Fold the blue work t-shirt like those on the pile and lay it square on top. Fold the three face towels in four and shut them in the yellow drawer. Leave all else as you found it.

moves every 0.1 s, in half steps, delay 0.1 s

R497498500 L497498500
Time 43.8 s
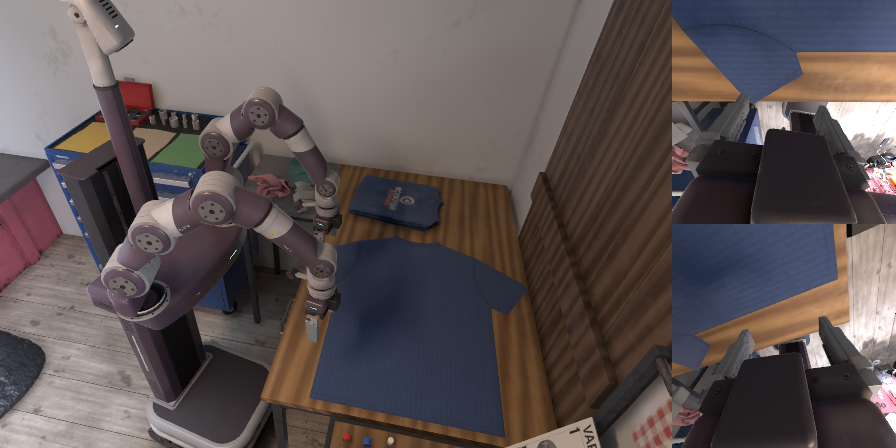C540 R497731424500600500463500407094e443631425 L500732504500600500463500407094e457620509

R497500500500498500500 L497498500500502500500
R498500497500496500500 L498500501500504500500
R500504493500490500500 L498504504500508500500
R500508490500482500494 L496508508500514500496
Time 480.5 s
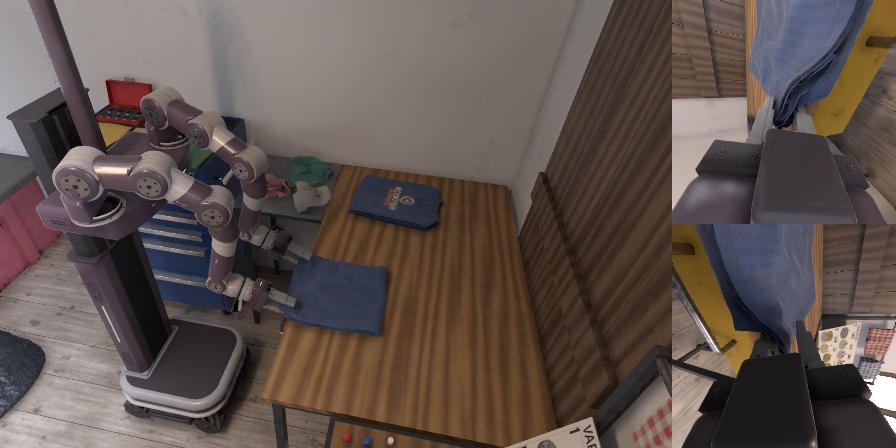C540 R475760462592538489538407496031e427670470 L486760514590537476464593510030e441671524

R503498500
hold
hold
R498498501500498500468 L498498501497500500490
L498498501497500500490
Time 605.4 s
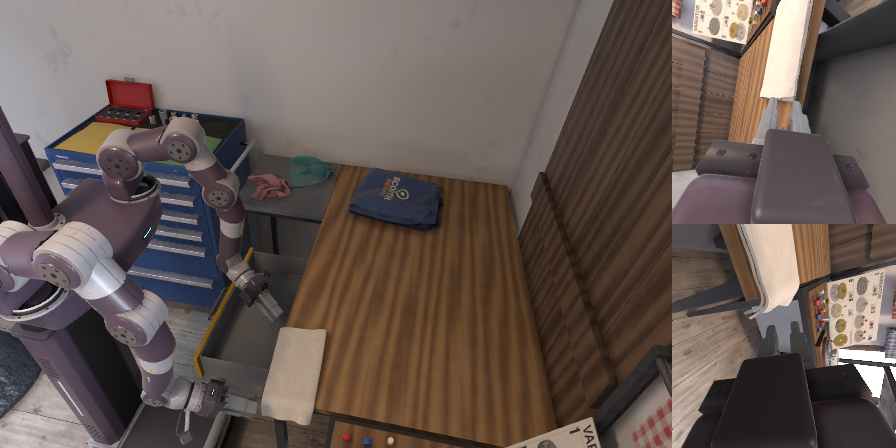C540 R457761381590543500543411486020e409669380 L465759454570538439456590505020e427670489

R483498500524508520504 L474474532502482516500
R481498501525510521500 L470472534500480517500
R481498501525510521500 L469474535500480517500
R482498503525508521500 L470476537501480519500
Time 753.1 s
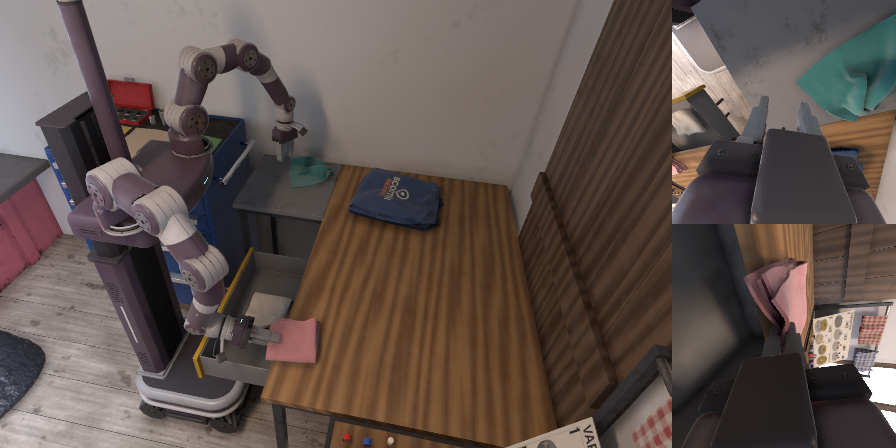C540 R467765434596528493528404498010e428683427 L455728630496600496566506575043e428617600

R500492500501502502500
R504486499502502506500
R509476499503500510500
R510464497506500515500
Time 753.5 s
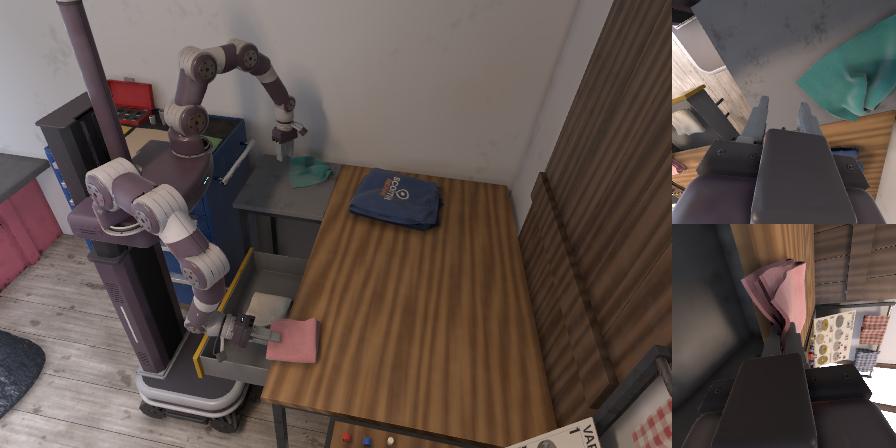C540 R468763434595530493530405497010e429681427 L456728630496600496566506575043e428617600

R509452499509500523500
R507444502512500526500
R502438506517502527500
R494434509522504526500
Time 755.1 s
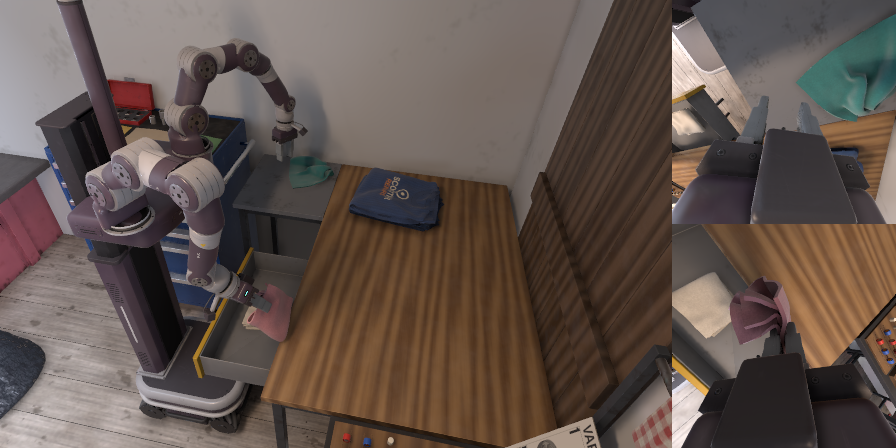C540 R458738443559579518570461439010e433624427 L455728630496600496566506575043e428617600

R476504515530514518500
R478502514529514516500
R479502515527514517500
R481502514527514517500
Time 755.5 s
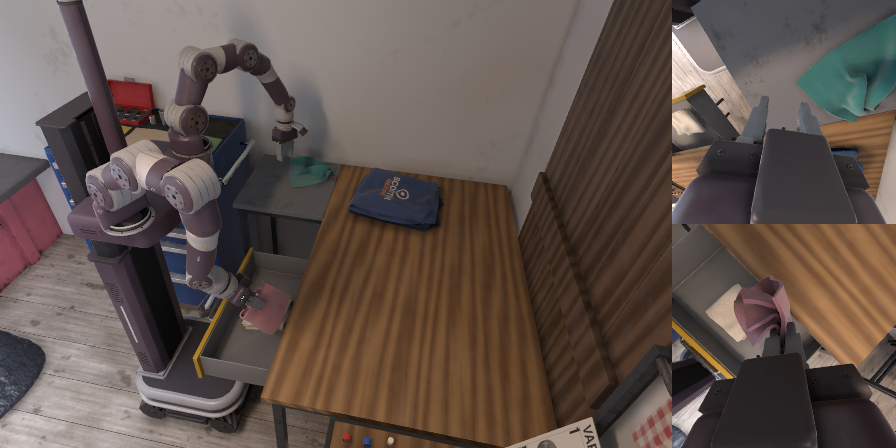C540 R454739447551581528566484426010e432624425 L456728630496600496566506575043e428617600

R482504513524516520500
R485504513521518522500
R485506513516520523500
R485508513513520525500
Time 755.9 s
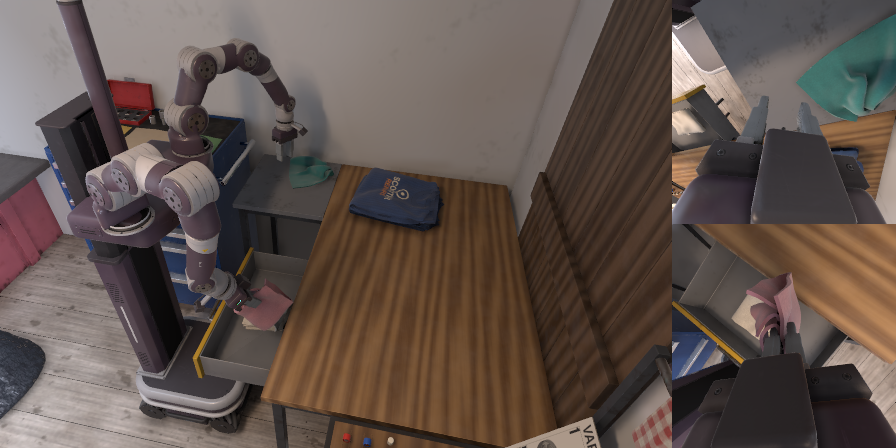C540 R450740450543582537556508418010e432624423 L455728629496600496566506575043e428617600

R486512515514520527500
R486512515513520525500
R486514515513520525500
R488514514514520527500
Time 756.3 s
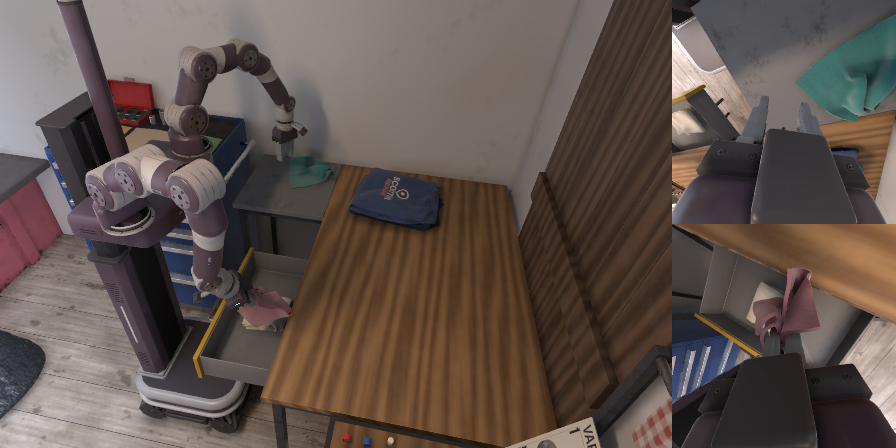C540 R447742453533586539540525412010e435624426 L456728630496600496566506575043e428617600

R489516515514520527500
R492518513513522525500
R494520512515522524500
R494522512513522525500
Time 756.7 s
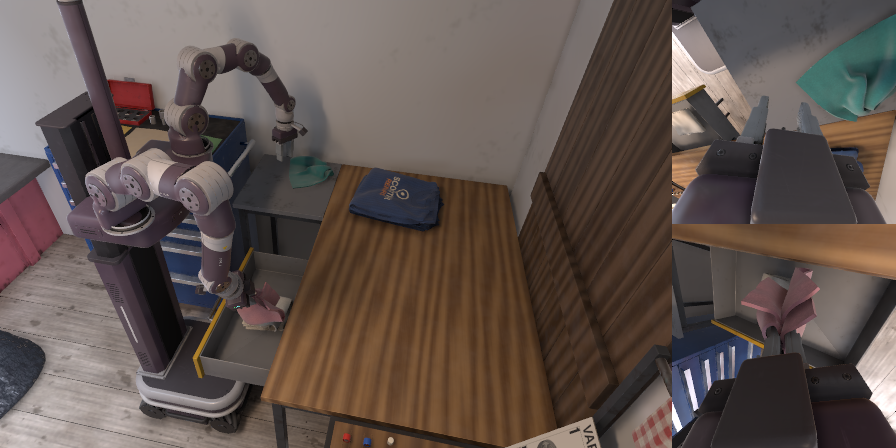C540 R446746456522587544519540410010e438627428 L455728630496600496566506575043e428617600

R497528510508522524500
R498532507502524523500
R499532506501522522500
R500528503500516517500
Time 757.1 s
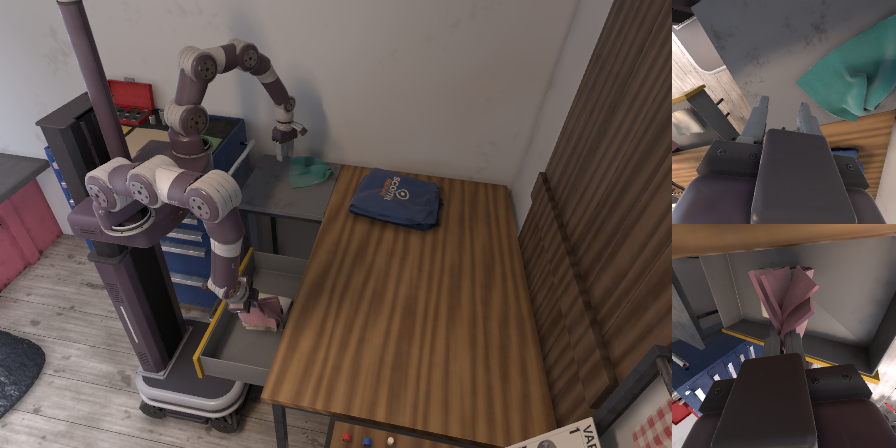C540 R445753459513588546496547412010e441633430 L455728630496600496566506575043e428617600

R498520501500510510500
R497510500499508506500
R497504500
hold
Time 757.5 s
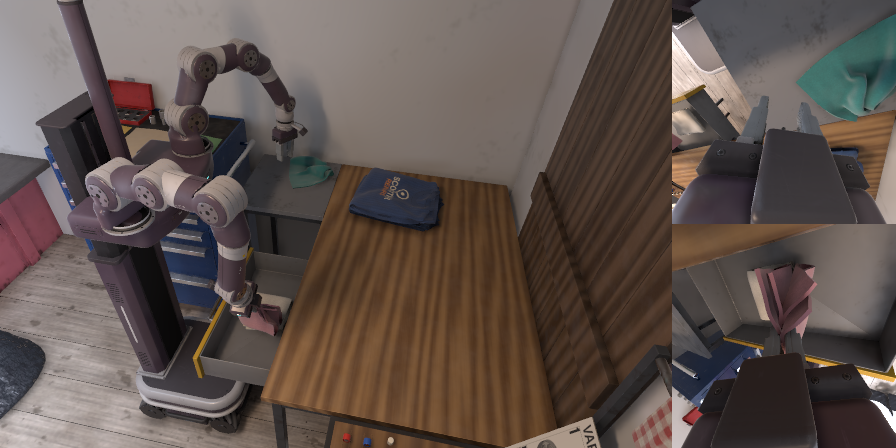C540 R446758459509589545484546413010e443638432 L456728630496600496566506575043e428617600

hold
hold
hold
hold
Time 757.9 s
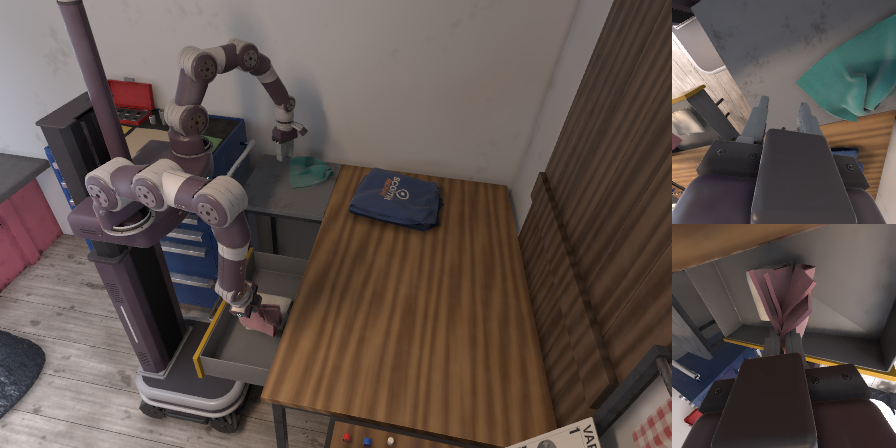C540 R446758459509589545483546413010e443638432 L455728630496600496566506575043e428617600

hold
hold
hold
hold
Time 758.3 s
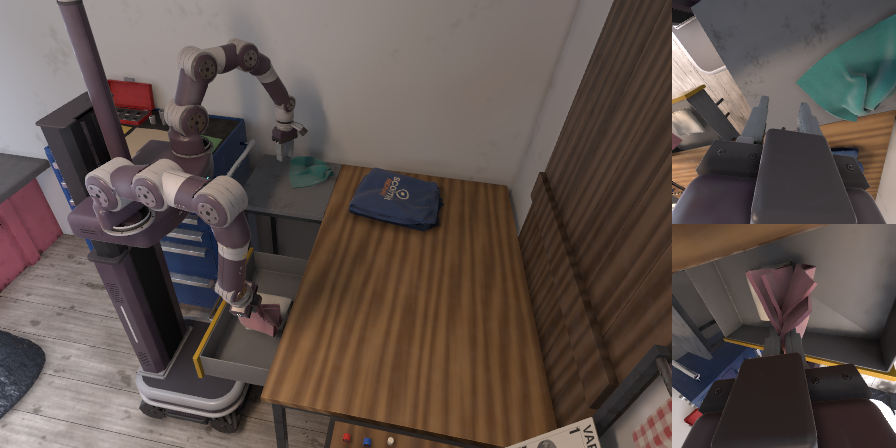C540 R446758459509589545483546413010e443638432 L455728630496600496566506575043e428617600

hold
hold
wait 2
R498502501503502500500
R500506503506500501500
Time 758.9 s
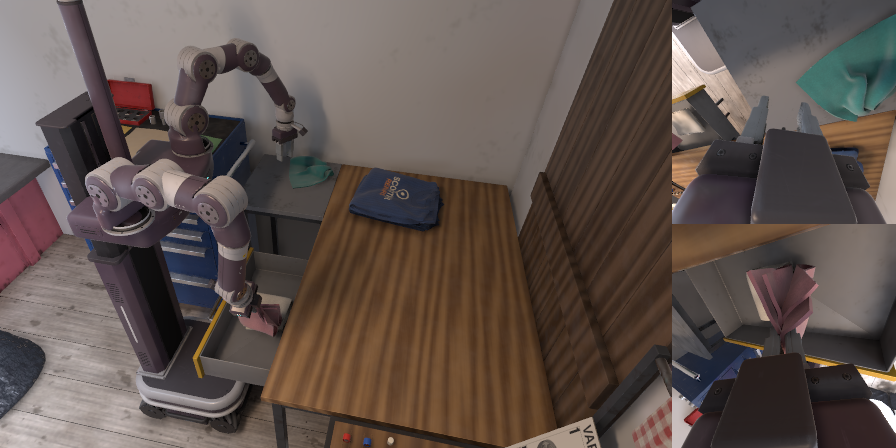C540 R446758459509589545483546413010e443638432 L455728630496600496566506575043e428617600

R502514506510500497500
R501522509515502497500
R501526509521502495500
R502526506525500494500
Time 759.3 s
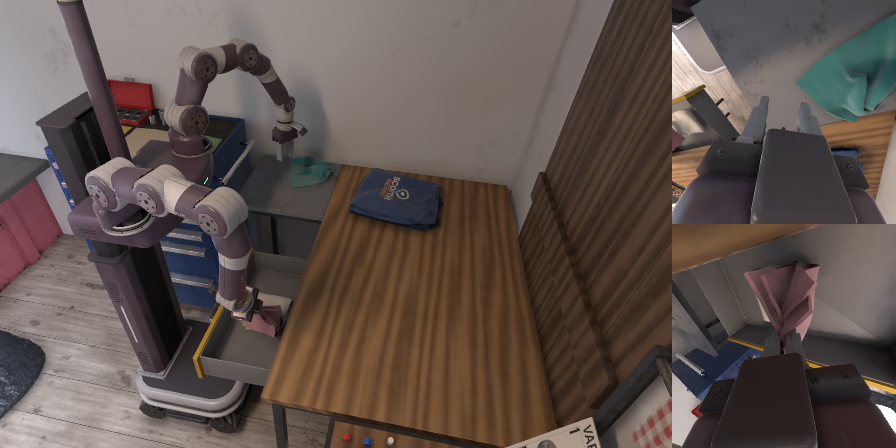C540 R446762461510584553484554417010e443643430 L456728630496600496566506575043e428617600

R499524498522500496500
R497518490518500497500
R494514478512500496500
R490514465508502497500
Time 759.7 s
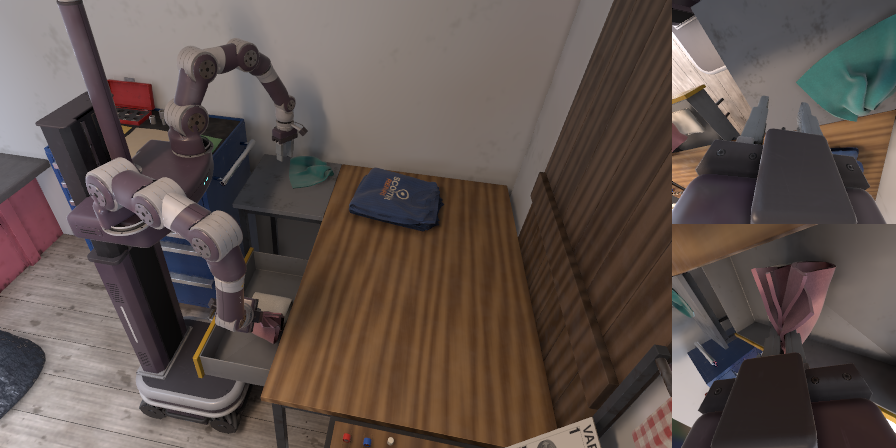C540 R446767460512575565486566426010e440654423 L456728630496600496566506575043e428617600

R489514461506500498500
R490514463504500499500
R492518466
R494520468498500501500
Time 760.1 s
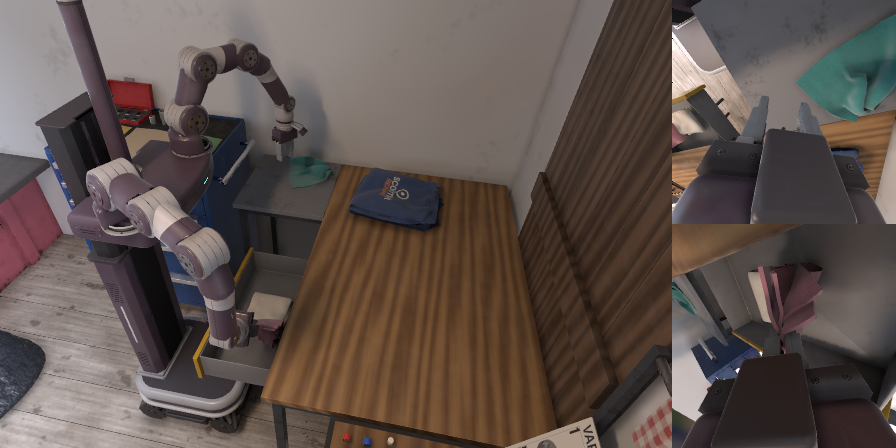C540 R444771452513572568486569429010e434660415 L455728629496600496566506575043e428617600

R494520468496500501500
R492522469493500500500
R490526470488500501500
R493528470482500503500
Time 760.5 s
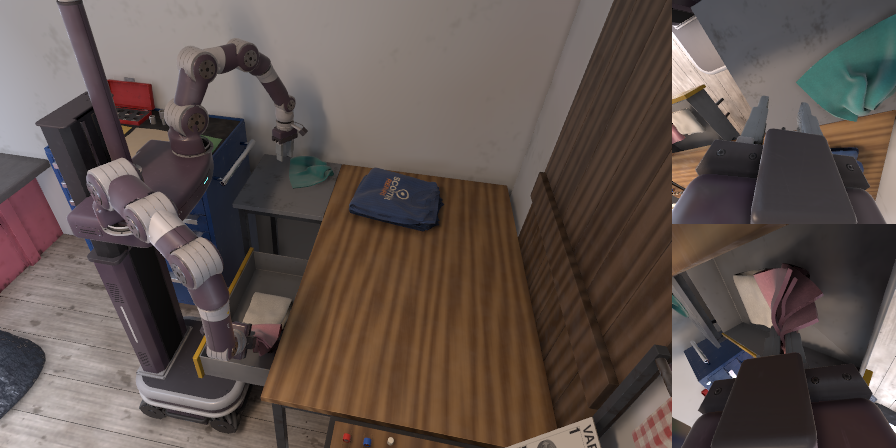C540 R443776445513575565486566426010e431664412 L455728629496600496566506575043e428617600

R494524478481500504500
R495520484485500503500
R496514488490500503500
R497508492491500501500
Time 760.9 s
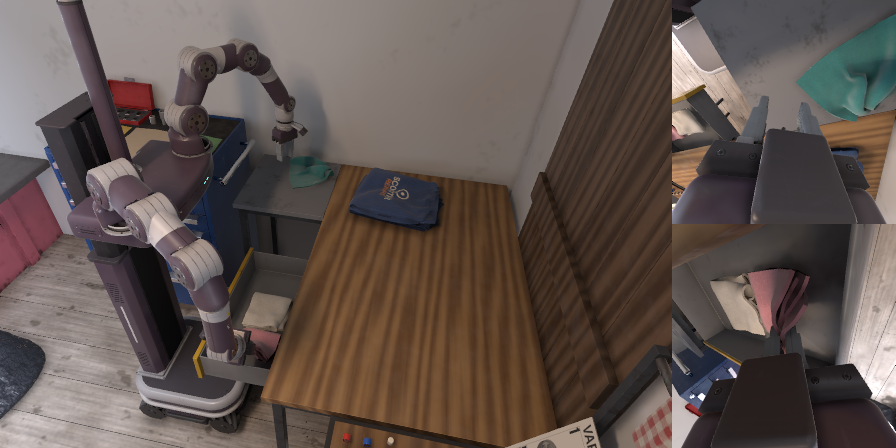C540 R442782440511582556484557419010e431665412 L456728630496600496566506575043e428617600

R498502497496500501500
R499500498
hold
hold
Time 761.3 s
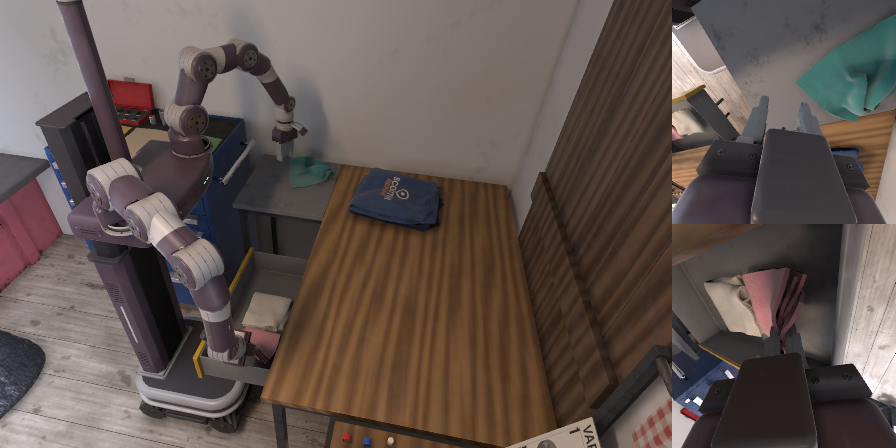C540 R442782439510584554484555418010e431666413 L455728629496600496566506575043e428617600

R499502498497500500500
R499506498496500501500
R496512498491500501500
R496518498490500503500
R498520497490500503500
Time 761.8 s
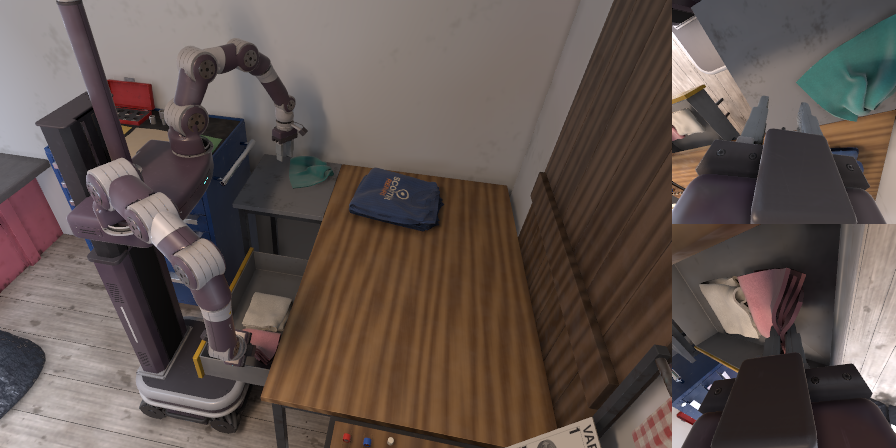C540 R442784439510585551484552416010e432666413 L455728629496600496566506575043e428617600

R498520497488500501500
R498514497
R499508498496500501500
R499502498496500501500
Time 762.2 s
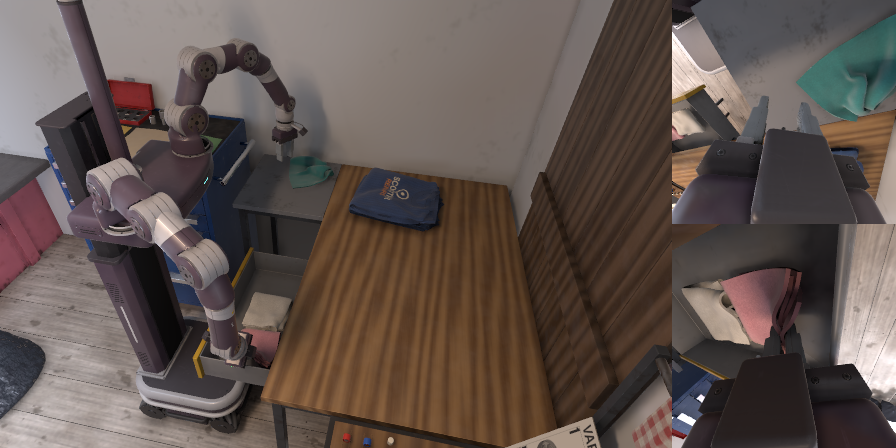C540 R442788439509589545483546413010e433668416 L456728630496600496566506575043e428617600

R499500498
hold
hold
R500500500498500501505
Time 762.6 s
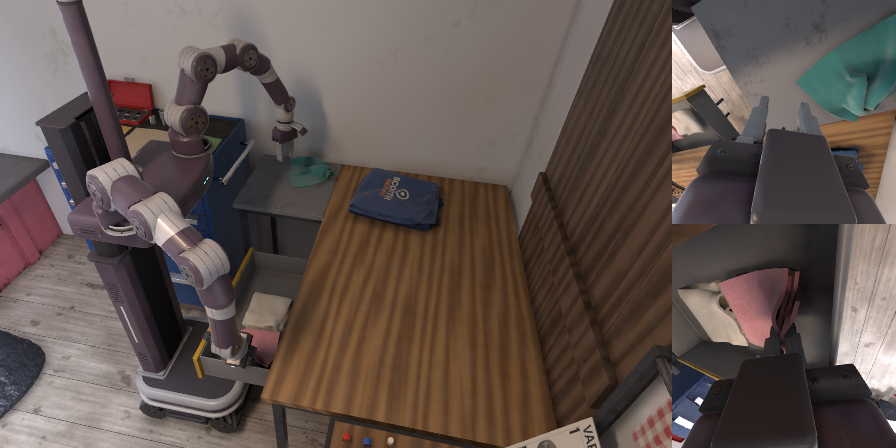C540 R442789438508589544483545412010e433669416 L455728630496600496566506575043e428617600

R500502500497500500510
R499502498493500500505
R498500497487500502507
R498496494481502504500
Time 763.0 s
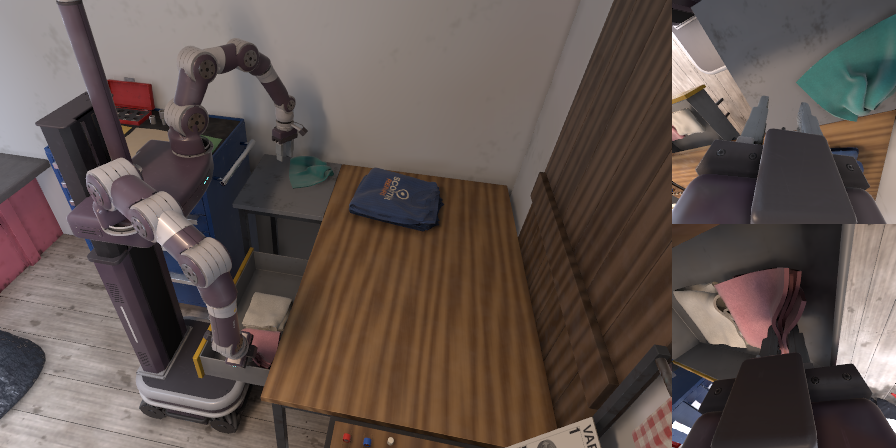C540 R442790438508591540483541410016e434668417 L455728629496600496566506575043e428617600

R497494490474502504511
R499490488471500504500
R496488491472498506506
R496490491476500505500e518480534
